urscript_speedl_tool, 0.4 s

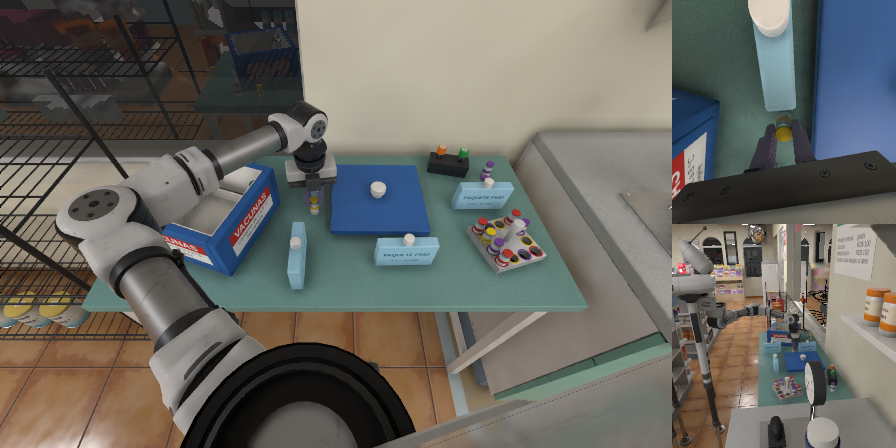R -56 551 509, 1 100 0, 99 -1 16, 21. Base. Head -16 52. Camera 597, 0 79 62, 100 0 0

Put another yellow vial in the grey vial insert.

speedl(in_tool([-0.002, 0.002, -0.029, 0.00, 0.00, 0.00]), a=5)
rq_move(227)
set_base([0.000, 0.000, 0.000])
set_head([0.00, 0.00])
